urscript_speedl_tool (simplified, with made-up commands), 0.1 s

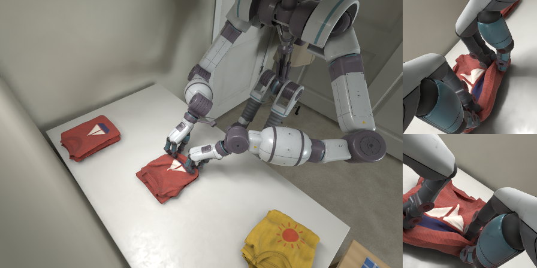R -74 802 625, -13 98 -12, -74 -18 -64, 3, tips 22 44 153, 32 68 155, 6 67 155. L 15 802 546, -18 98 -4, 98 18 11, 0, tips 22 -44 154, 32 -63 155, 6 -66 155. Base. Camera 841, 4 73 68, 100 -5 0

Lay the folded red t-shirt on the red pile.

right: speedl(in_tool([0.002, 0.032, -0.073, -0.12, 0.03, 0.01]), a=5)
right: rq_move(255)
right: set_thumb([0.000, 0.000, 0.000])
right: set_index([0.000, 0.000, 0.000])
right: set_middle([0.000, 0.000, 0.000])
left: speedl(in_tool([-0.011, -0.023, -0.069, 0.13, -0.18, 0.02]), a=5)
left: rq_move(255)
left: set_thumb([0.000, 0.000, 0.000])
left: set_index([0.000, 0.000, 0.000])
left: set_middle([0.000, 0.000, 0.000])
set_base([0.000, 0.000, 0.00])
